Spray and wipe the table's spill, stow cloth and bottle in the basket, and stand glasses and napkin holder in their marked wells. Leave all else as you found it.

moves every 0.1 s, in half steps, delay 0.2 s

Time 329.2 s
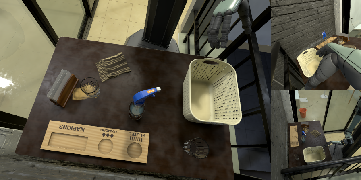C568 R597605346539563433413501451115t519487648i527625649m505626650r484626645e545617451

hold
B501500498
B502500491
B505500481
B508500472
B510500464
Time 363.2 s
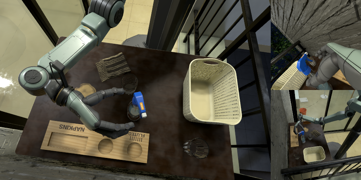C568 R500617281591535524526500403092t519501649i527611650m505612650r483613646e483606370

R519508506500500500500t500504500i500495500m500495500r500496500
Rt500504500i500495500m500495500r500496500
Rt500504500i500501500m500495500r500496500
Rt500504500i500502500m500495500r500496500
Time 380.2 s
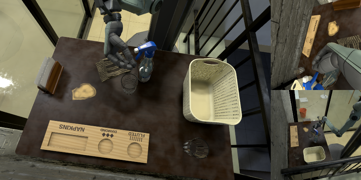C568 R502621324572516433448576462000t519551649i527565650m505561650r483563646e529637428

R444498505500510500500 B490500524
R446498506500510500500 B490500524
R446500504500510500500 B490500524
R446500504500510500500 B491500524
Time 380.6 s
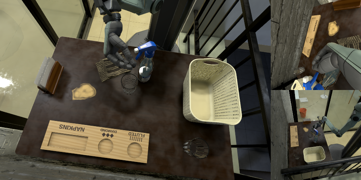C568 R502621324573516433448576462000t519551649i527565650m505561650r483563646e530637428

R446500504500510500500 B491500523
R448502505500510500500 B491500522
R448500507500510500500 B491500522
R450498505499510502500 B492500521
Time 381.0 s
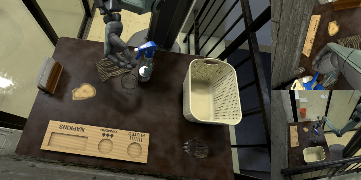C568 R502621324572516433448576462000t519551649i527565650m505561650r483563646e530636428

R450500505501510503500 B492500520
R452502506502508501500 B492500519
R455500505500508500500 B492500519
R456498505500508500500 B493500518
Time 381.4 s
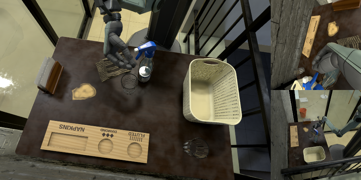C568 R501621324572516433447576462000t519551649i527565650m505561650r483563646e531635429

R458500506500508500500 B493500517
R459500504500508500500 B494500516
R461500505500508500500 B494500515
R463500503500506500500 B494500514
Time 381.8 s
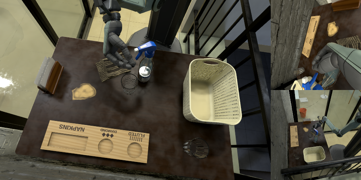C568 R501621324572516432447576462000t519551649i527565650m505561650r483563646e531634429

R467500504500506500500 B495500513
R469498505500506500500 B496500511
R471500506500506500500 B496500510
R474502504500506500500 B496500509
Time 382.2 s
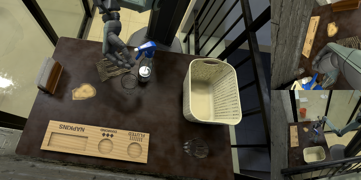C568 R500621324571516432447576463000t519551649i527565650m505561650r483563646e531633430

R478500504 B496500508
R480498504500504500500 B497500506
R482500505500504500500 B498500505
R486500504 B499500504
